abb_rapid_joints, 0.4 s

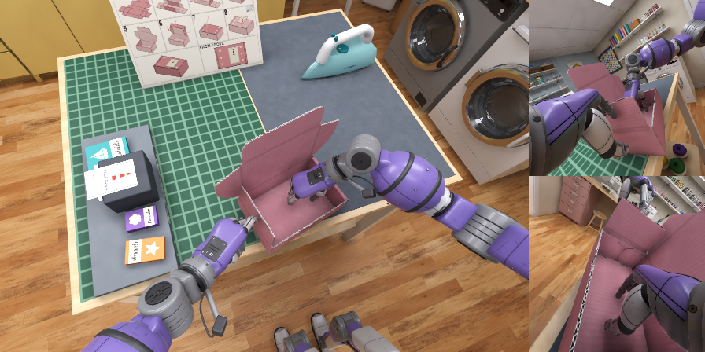R joints 44 17 -44 85 61 -72 -47, 430 10 17, 0 0 -100, 11 99 0, 28, tips 15 17 125, 15 76 126, 6 44 74, -10 40 66. L joints 52 82 -79 119 2 10 65, 360 191 113, 22 -43 -87, -62 63 -47, 33, tips 15 -17 125, 14 -86 126, 6 -44 74, -10 -40 66. Torso joints 523. Base. Camera 222 236 719, 40 -19 -90, -32 -95 6
T_ROB_R: MoveAbsJ [44.2,17.5,-43.7,85.0,60.6,-71.7,-46.7], vmax, fine, tool0;
T_ROB_R: g_MoveTo 28.2;
T_ROB_R: Set_thumb [15.0,16.9,124.6];
T_ROB_R: Set_index [14.9,76.5,125.7];
T_ROB_R: Set_middle [6.3,43.6,74.5];
T_ROB_R: Set_ring [-10.1,40.2,66.2];
T_ROB_L: MoveAbsJ [51.5,82.3,-79.3,118.8,2.4,9.9,64.9], vmax, fine, tool0;
T_ROB_L: g_MoveTo 32.9;
T_ROB_L: Set_thumb [14.9,-17.0,124.8];
T_ROB_L: Set_index [14.5,-86.0,125.7];
T_ROB_L: Set_middle [6.3,-43.7,74.3];
T_ROB_L: Set_ring [-9.9,-40.2,66.1];
Set_torso [523.1];
Set_base [0.0,0.0,0.0];

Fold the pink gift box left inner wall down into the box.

T_ROB_R: MoveAbsJ [43.9,17.4,-44.0,84.1,60.4,-71.3,-47.4], vmax, fine, tool0;
T_ROB_R: g_MoveTo 33.1;
T_ROB_R: Set_thumb [15.5,14.3,124.8];
T_ROB_R: Set_index [14.9,80.5,125.8];
T_ROB_R: Set_middle [6.3,44.0,74.3];
T_ROB_R: Set_ring [-10.1,39.7,65.8];
T_ROB_L: MoveAbsJ [86.3,78.2,-109.0,119.6,-42.7,10.3,106.2], vmax, fine, tool0;
T_ROB_L: g_MoveTo 32.0;
T_ROB_L: Set_thumb [15.6,-16.8,124.9];
T_ROB_L: Set_index [14.3,-82.7,125.7];
T_ROB_L: Set_middle [6.3,-43.7,74.6];
T_ROB_L: Set_ring [-9.9,-40.6,66.1];
Set_base [0.1,0.0,0.0];
